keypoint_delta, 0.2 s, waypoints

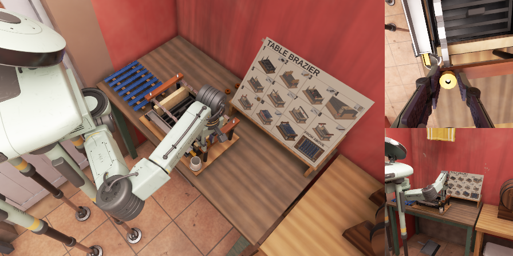R 53 852 484, 0 100 0, 82 0 57, 30. Base. Camera 1022, 0 84 54, 100 0 0

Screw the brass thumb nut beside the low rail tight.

R500500499501500541498500461 B500500500
